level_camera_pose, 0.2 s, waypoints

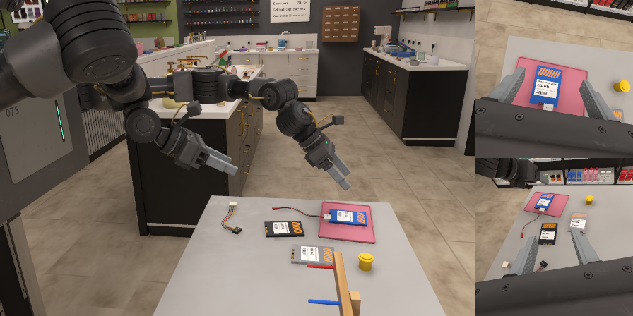R -30 301 777, 83 53 20, 24 0 -97, 52. L 276 397 907, 65 74 -18, -27 0 -96, 86. Camera 524, -1 34 94, 100 3 0
R493575444583553520524500403052 L569599477565574482473500404086

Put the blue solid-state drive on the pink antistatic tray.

L569599477564575482473500404086
